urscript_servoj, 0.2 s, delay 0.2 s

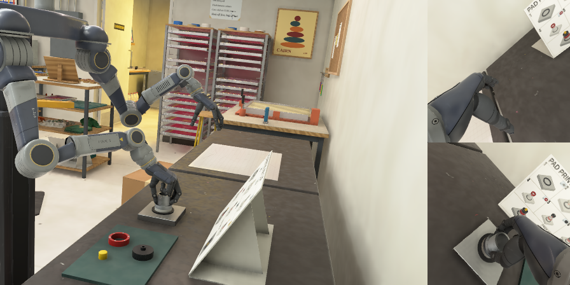R joints 13 30 -73 83 3 -63 46, 467 58 798, 2 2 -100, 94 33 3, 34, tips 14 20 124, 24 69 124, 5 71 124, -10 43 56, -22 42 51. L joints 67 45 -38 95 43 -92 -12, 480 436 1004, 0 0 -100, -100 0 0, 96, tips 15 12 123, 21 -106 124, 4 -106 125, -13 -107 122, -28 -104 102. Torso joints 613. Base. Camera 911 -1113 1286, -24 95 -21, 96 26 11
servoj([0.2221, 0.5277, -1.2803, 1.4529, 0.0460, -1.1043, 0.8014]) # right
rq_move(164) # right
set_thumb([0.014, 0.020, 0.124]) # right
set_index([0.024, 0.069, 0.124]) # right
set_middle([0.005, 0.071, 0.124]) # right
set_ring([-0.010, 0.043, 0.056]) # right
set_little([-0.022, 0.042, 0.051]) # right
servoj([1.1666, 0.7922, -0.6607, 1.6574, 0.7536, -1.6135, -0.2127]) # left
rq_move(0) # left
set_thumb([0.015, 0.012, 0.123]) # left
set_index([0.021, -0.106, 0.124]) # left
set_middle([0.004, -0.106, 0.125]) # left
set_ring([-0.013, -0.107, 0.122]) # left
set_little([-0.028, -0.104, 0.102]) # left
set_torso([0.613])
set_base([0.000, 0.000, 0.0000])

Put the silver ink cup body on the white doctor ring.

servoj([0.2161, 0.5251, -1.2797, 1.4385, 0.0564, -1.1164, 0.7948]) # right
rq_move(203) # right
set_thumb([0.015, 0.033, 0.121]) # right
set_index([0.023, 0.064, 0.124]) # right
set_middle([0.005, 0.065, 0.122]) # right
set_ring([-0.011, 0.043, 0.056]) # right
servoj([1.1633, 0.7987, -0.6592, 1.6543, 0.7555, -1.6160, -0.2095]) # left
set_torso([0.611])
set_base([0.000, 0.000, 0.0003])
